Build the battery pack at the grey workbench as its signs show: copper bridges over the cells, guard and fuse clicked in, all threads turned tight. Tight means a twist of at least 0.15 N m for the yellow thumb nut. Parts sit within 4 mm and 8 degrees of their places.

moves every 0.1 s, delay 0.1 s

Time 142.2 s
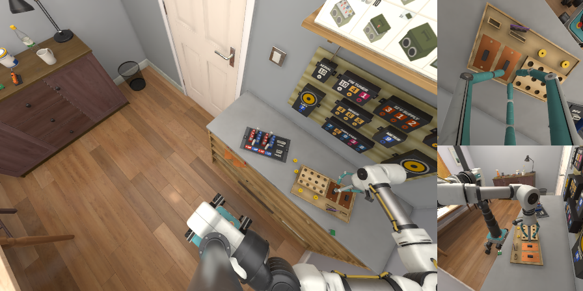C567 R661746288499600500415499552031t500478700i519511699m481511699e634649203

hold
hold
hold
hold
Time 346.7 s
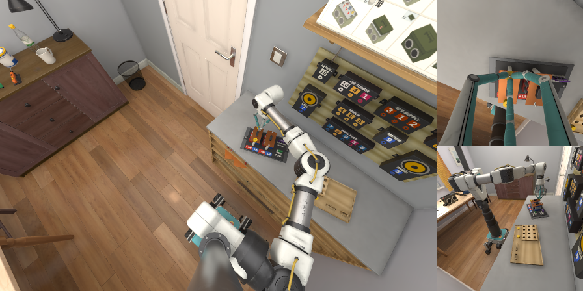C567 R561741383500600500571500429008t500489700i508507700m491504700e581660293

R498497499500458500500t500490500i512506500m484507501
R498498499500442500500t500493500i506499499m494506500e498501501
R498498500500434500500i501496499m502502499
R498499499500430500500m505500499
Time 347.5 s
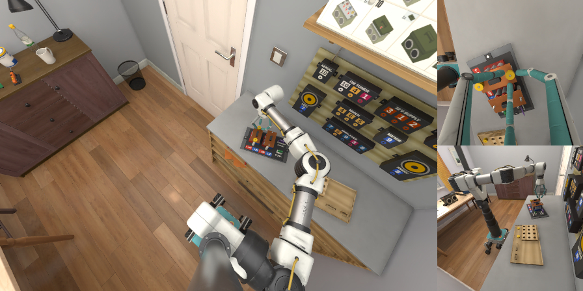C567 R561740382500600500588500548030t500479700i519511700m481510700e582661292

R498508499
R499510499
R499509499t500503500i497498500m503499500
R499506499t500505500i495497500m505498500
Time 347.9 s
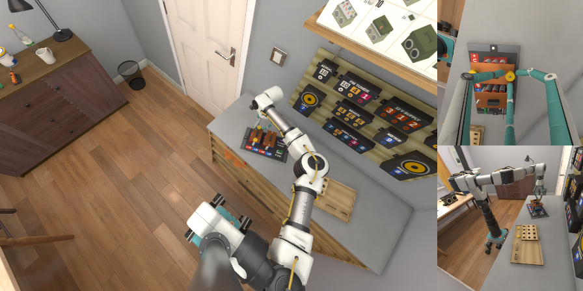C567 R561743382500600500573500568030t500479700i519511700m481510700e582662292

Rt500505500m505497500
Rt500505500i495497500m505497500
Rt500500499i500499500m505497500
Rt500505498i494496497m506496497
Rt500513495i484490493m515491493
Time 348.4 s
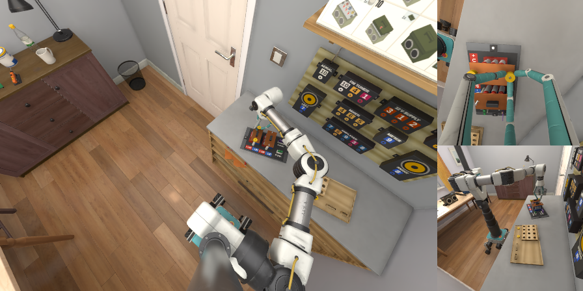C567 R561744382500600500573500568020t500483699i515509700m487508700e582663292

Rt500516495i480489492m518490492
R498499500500501499500
R498500500500508499500m518489493e496498501
R499500500500517500500
R499500500500525500500
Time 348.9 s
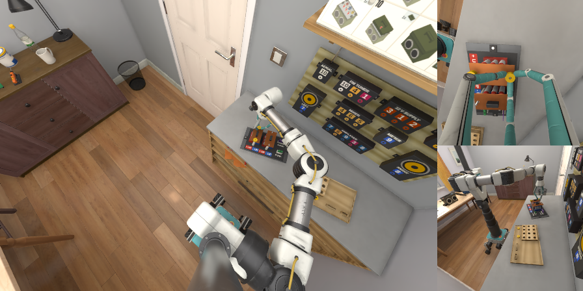C567 R561744382500600500576500565018t500485699i514508699m487508699e581663292

R499500500500530500500
R498500500500532500500t500516494i478489491m519486491
R498500500500534500500t500518494i475489490m520483490e498500500
R498500500500534500500t500520493i472488489m521481489
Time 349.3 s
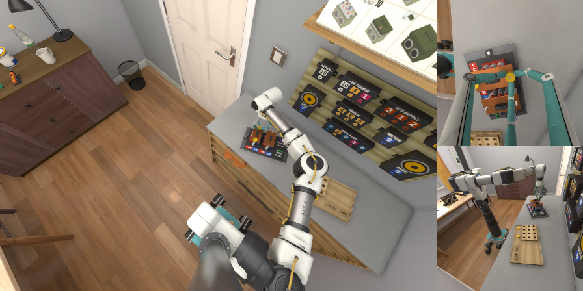C567 R561744382500600500590500543017t500485699i515507699m490509699e581663293

R498500500500534500500m521480489
R498500500500534500500m520480489
R498500500500535500500i472489489m520479489
R498500501500535500500i471490488m519478489e497499501
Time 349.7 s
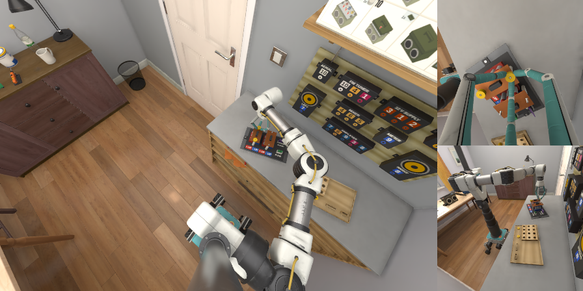C567 R561744382500600500600500508017t500485699i515506699m490510699e581663293

R498500501500533499500
R499500501500525499500i470492488m517476489
hold
R499500501
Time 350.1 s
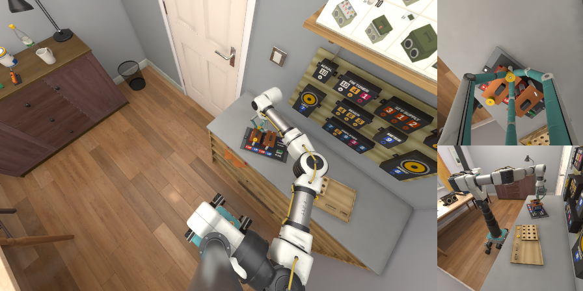C567 R561744382500600500596500474017t500485699i515505699m491510699e581662293

Ri469493488m516474488
hold
hold
Rt501515495i478493492m515485492
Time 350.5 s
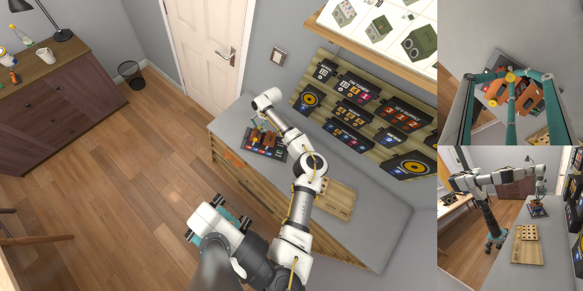C567 R561744382500600500595500468017t500485699i515505699m491510699e581662293

Rt500505499i492499498m504493498
Rt500499500i500501500m499500500
Ri501501500m498500500
Rt500498500i501501500m498500500
Rt500498500i502502500m498500500
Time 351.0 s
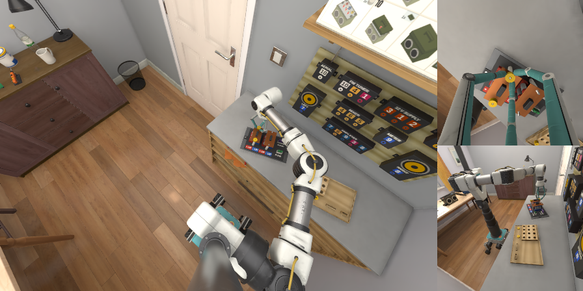C567 R561744382500600500595500468022t500483699i517506699m489512699e581662293

Rt500494500i504503500m493502500
Rt500494500i503504500m491501500
Rt500497500m493500500
Ri500502500m497499500
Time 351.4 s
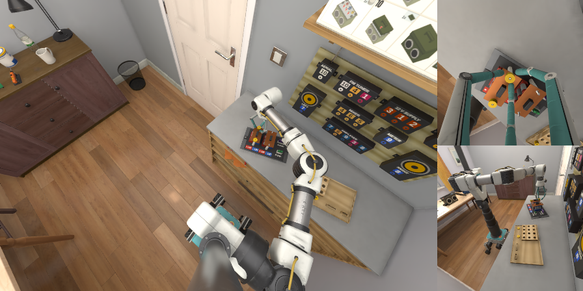C567 R561744382500600500595500468033t500477699i520510699m481513699e581662293

R499498499500499500500
R498497499500494500500i500501500m500499500
R498496499500487500500t500499500
R498497500500472500500
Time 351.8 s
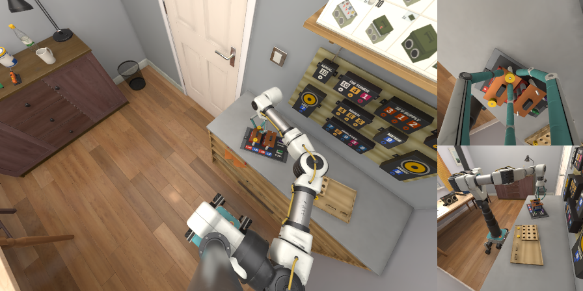C567 R561744382500600500596500471034t500477699i520511699m479512699e581662292

R499498500500458500500
R499499500500447500500e498501500
R499500499500443500500t500502500i498499500m502499500
R499500499500441500500t500501500
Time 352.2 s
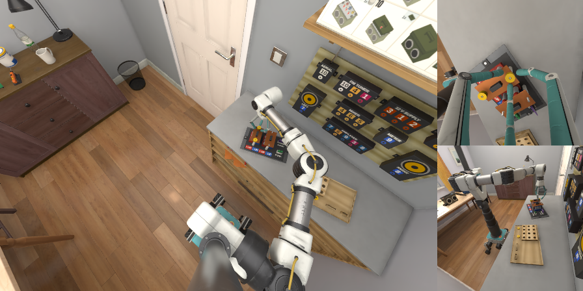C567 R561744382500600500598500522033t500477699i520511699m480512699e581662292

R499500499500443500500t500507498i490495497m509495497
R498500499500458500500t500503500i497498500m503498500
R499499500500475500500t500502501i498499501m502499501
Rt500501502i503501502m497502502
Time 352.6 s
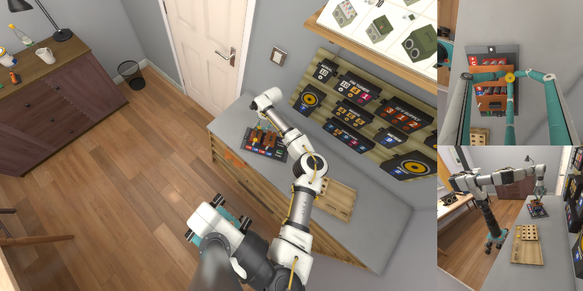C567 R561744382500600500577500564023t500481698i515509699m485509698e581663292

Rt500503501
R498499499t500505500i502501500
Rt500506500
Rt500506498i492495498m508496498
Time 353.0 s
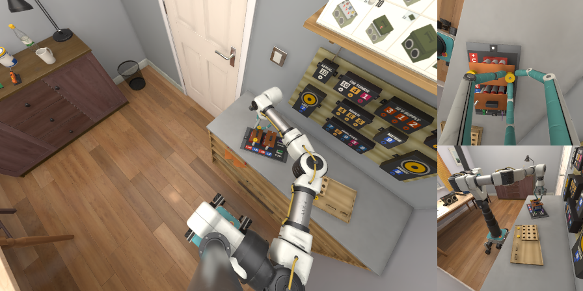C567 R561744382500600500573500569025t500484700i517510700m482510700e581663292

Rt500512495i482490494m517490494
Rt500519492i475486490m524486490
R500499500500501500500t500520492i475486489m524486489e497497501
R500499500500505500500i476487489
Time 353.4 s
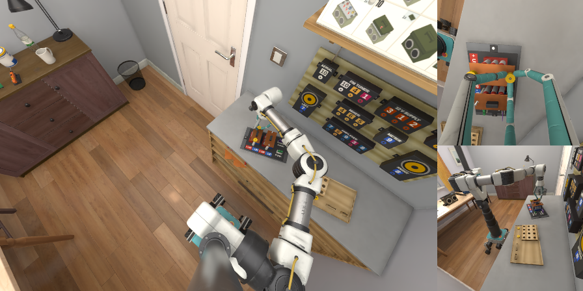C567 R560744382500600500573500569017t500487699i514506699m486509699e581663292

R500499500500510500500i476489490m523485490
R500500500500514499500t500519493m522485490
R500499500500516499500t500518493
R500499500500517499500
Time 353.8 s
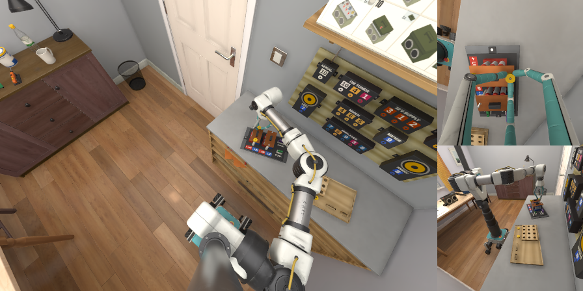C567 R561744382500600500580500560017t500486699i514505699m487510699e581662293

R500499500500517500500i474492490m521483490
R499499500501518500500m519482490
R499499500501518500500
R499499500501518500500m517481491
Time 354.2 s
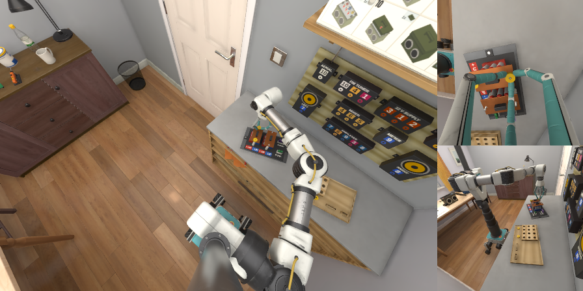C567 R561744382500600500590500544017t500485699i515505699m489510698e581663292

R499499500500518500500i473493489m516479491
R499499500500518500500
R498499501500518500500i471495489m515478491e496498502
R499499501500519500500
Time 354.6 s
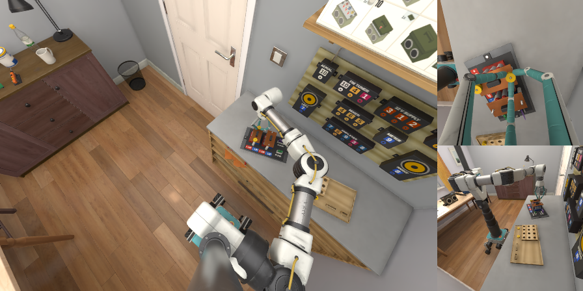C567 R561744382500600500596500527017t500486699i516503699m489509698e582663292

R499499501500519500500i469497489m514478491
R499499501500519500500
R499499501500518499500m513477491
R499499501500519499500
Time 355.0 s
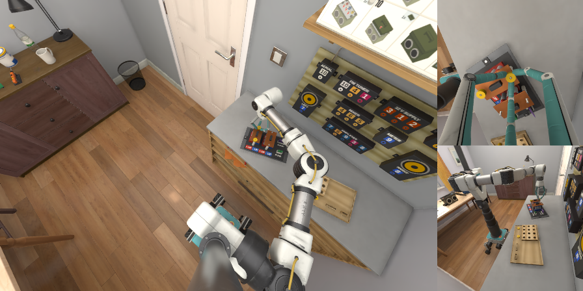C567 R561744382500600500600500508017t500486699i516503699m489510698e581662293

R499499501500518499500t501519493i469499489m513475491
R499499500500514500500t501520493i470500489m513474490
Rt501519493i470502490m513472490
hold
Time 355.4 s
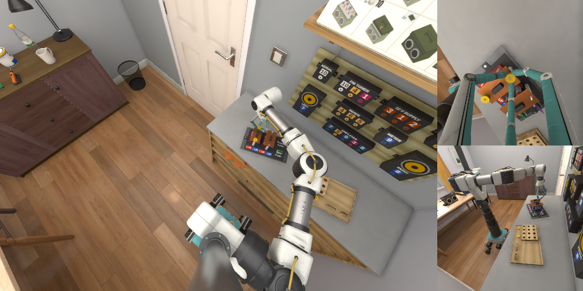C567 R561744382500600500600500493016t500486698i514502698m488510699e581663292

hold
Rt501519493i470504490m513472489
hold
Rt501519493i469505489
hold
R500499499
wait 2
R500499498t501509497i487498496m509489496
Rt500501500i500500501m500500501
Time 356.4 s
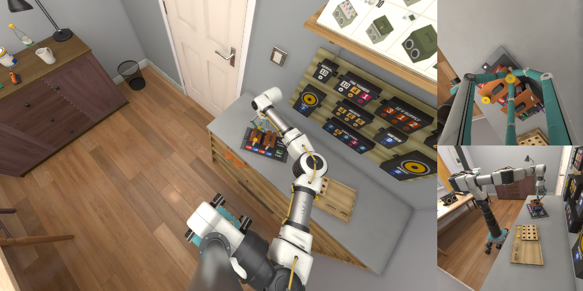C567 R561744382500600500600500493017t500486698i514502698m489511698e581663292

Rt500499500i500501500m499500500
Rt500499500i500503500m497499500
Rt500499499i500503499m497500499
Rt500498500i501504500m497501500
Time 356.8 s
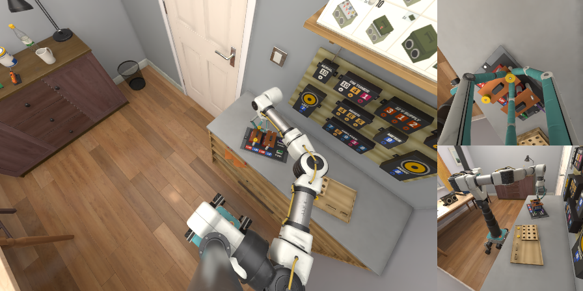C567 R561744382500600500600500492021t500483699i517502698m487512699e582663292

Rt500494500i504507500m495501500
Rt500493501i504508501m495500501
Rt500496501i502505501
Ri501503501m498499501
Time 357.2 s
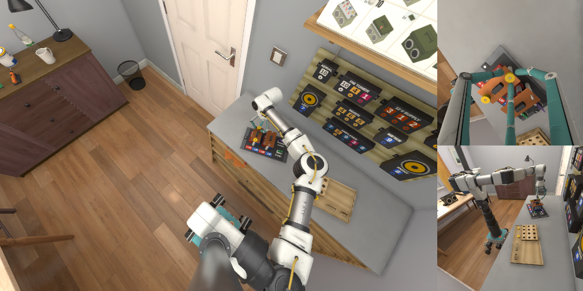C567 R561744382500600500600500492033t500477699i520510699m482512699e582663292

R499498500500497500500
R499497500500491500500i500501500m499500500
R499496499500482500500
R499497499500471500500e498498501
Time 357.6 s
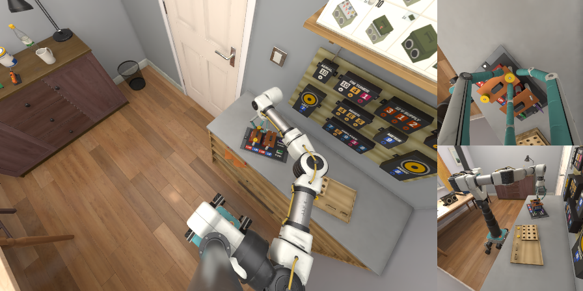C567 R561744382500600500600500499034t500477700i521512699m480512699e581663292

R499498499500462500500
R499499500500457500500
R498500499500456500500t500501500i499500500m501499500
R498500499500455500500t500507498i492496498m508495498
